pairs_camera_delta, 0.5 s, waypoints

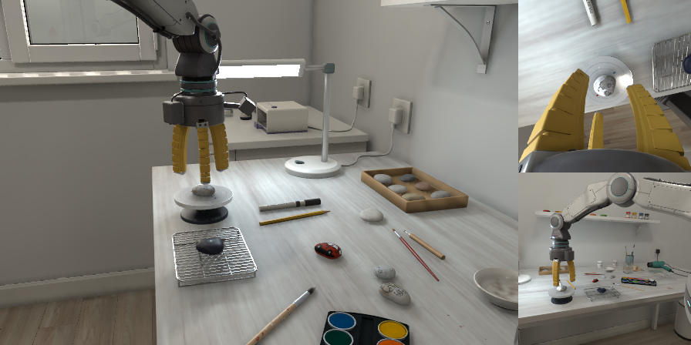R -104 2 820, 0 95 31, 22 30 -93, 67. Camera 338, 0 -95 -31

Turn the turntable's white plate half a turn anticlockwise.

position x=+0 y=-67 z=-23 rotation rx=-0.1 ry=+0.0 rz=+0.0 grip=-1
